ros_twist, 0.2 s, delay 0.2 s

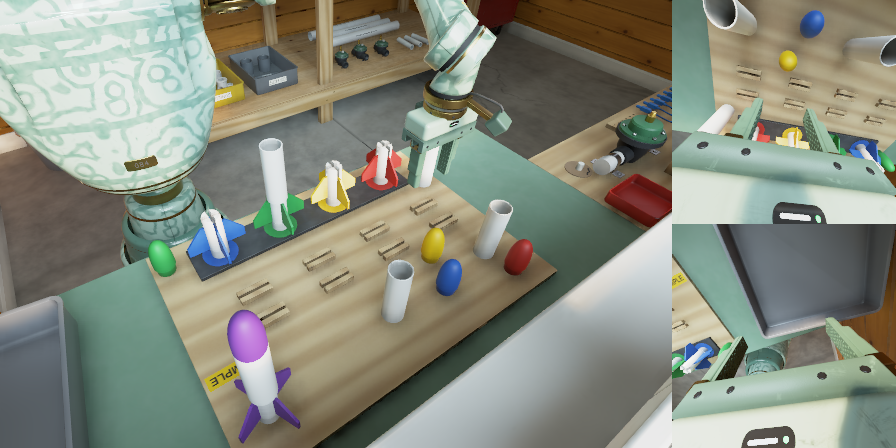R 478 -254 249, 0 0 -100, 0 -100 0, 110. L 486 446 191, -1 -1 -100, 15 -99 1, 57. Base. Camera 909 68 620, -63 30 -71, 43 90 1

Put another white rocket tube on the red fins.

right_twist: {linear: {x: 0.000, y: 0.000, z: 0.000}, angular: {x: 0.00, y: 0.00, z: 0.00}}
right_gripper: {position: 0.110}
left_twist: {linear: {x: 0.125, y: 0.191, z: -0.056}, angular: {x: 0.01, y: 0.00, z: 0.00}}
left_gripper: {position: 0.057}
cmd_vel: {linear: {x: 0.000, y: 0.000}, angular: {z: 0.00}}
